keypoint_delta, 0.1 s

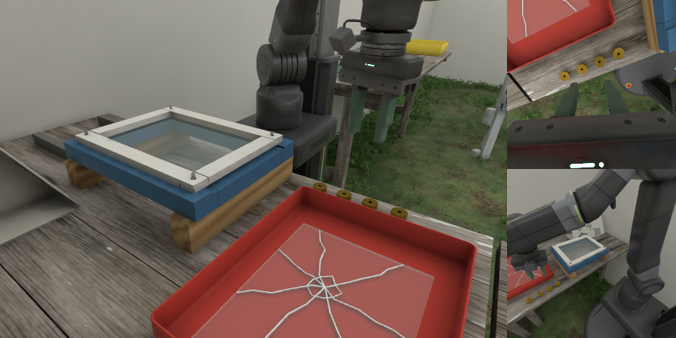R 191 187 502, 0 100 1, -59 -1 80, 39. Base. Camera 336, 0 46 89, 100 -1 0

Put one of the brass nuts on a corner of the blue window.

R547523469509499507490500490 B500500500
